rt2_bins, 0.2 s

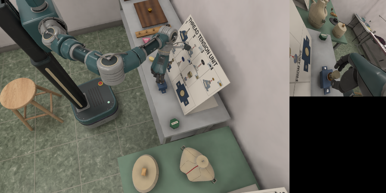R 462 -455 891, 0 0 -100, -73 -68 0, 33, tips 15 23 125, 24 71 125, 6 71 125, -10 40 66, -22 39 59. Base. Camera 190 -891 1690, 16 42 -89, 90 -44 -5

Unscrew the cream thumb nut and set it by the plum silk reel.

0 128 128 128 128 128 128 194 128 131 128 128 125 128 128 125 128 128 128 128 128 128 128 128 128 128
